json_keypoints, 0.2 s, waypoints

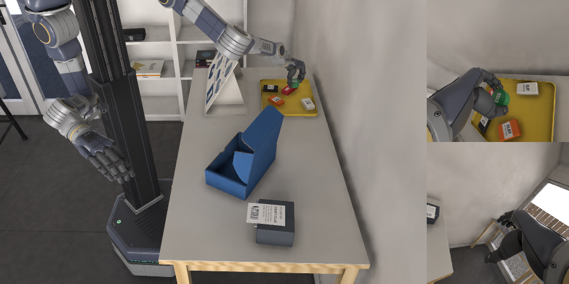R 501 -291 1110, 58 7 -81, 81 11 58, 88, tips 15 -5 125, 21 98 126, 4 98 125, -12 99 122, -28 99 105. L 330 636 918, 0 14 -99, -2 -99 -14, 40, tips 15 -11 124, 24 -64 126, 6 -67 126, -10 -42 56, -22 -42 51. Base. Camera 1172 -515 1768, -60 47 -65, 65 76 -5
{"right": {"points": [431.6, -299.1, 1207.9, 456.9, -296.8, 1078.8, 544.4, -285.2, 1141.5], "thumb": [15.3, -5.0, 124.6], "index": [21.0, 98.2, 125.7], "middle": [3.9, 98.3, 125.3], "ring": [-12.2, 98.8, 122.0], "little": [-28.0, 98.7, 105.3]}, "left": {"points": [330.1, 618.9, 1037.0, 329.7, 606.1, 913.9, 330.9, 665.3, 922.3], "thumb": [15.1, -10.9, 124.3], "index": [24.3, -64.1, 125.7], "middle": [6.5, -67.4, 126.1], "ring": [-9.9, -41.9, 56.3], "little": [-21.8, -41.8, 50.8]}, "base": [0.0, 0.0, 0.000]}

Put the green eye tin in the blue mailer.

{"right": {"points": [432.2, -298.7, 1208.0, 457.0, -296.1, 1078.7, 544.7, -284.5, 1141.2], "thumb": [15.4, -5.1, 124.6], "index": [20.9, 98.0, 125.6], "middle": [3.7, 98.9, 125.3], "ring": [-12.2, 98.6, 122.1], "little": [-28.1, 99.6, 104.7]}, "left": {"points": [348.3, 558.7, 1064.6, 346.5, 553.3, 942.7, 357.8, 596.2, 948.8], "thumb": [16.0, -31.4, 122.3], "index": [22.3, -55.6, 123.1], "middle": [6.0, -56.9, 122.1], "ring": [-9.9, -42.8, 55.8], "little": [-21.4, -41.8, 50.6]}, "base": [0.3, 0.3, -0.001]}
